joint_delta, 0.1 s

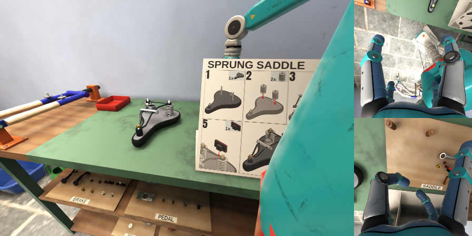R joints 71 110 -95 100 -75 65 5, 320 -605 141, 0 0 -100, -100 7 0, 22, tips 0 -17 111, 95 0 110, 0 18 111, -91 0 113. L joints 134 21 -82 43 -51 113 -32, 419 -9 525, 0 0 -100, 0 -100 0, 126, tips 0 73 123, 73 0 123, 0 -73 123, -73 0 123. Torso joints 516. Base. Head -49 29. Camera 136 -68 277, 58 -66 -48, -75 -66 0

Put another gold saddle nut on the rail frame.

R447536462484525431392501i502500498m500500500r496500496 L500500500499500500499500 B500500500
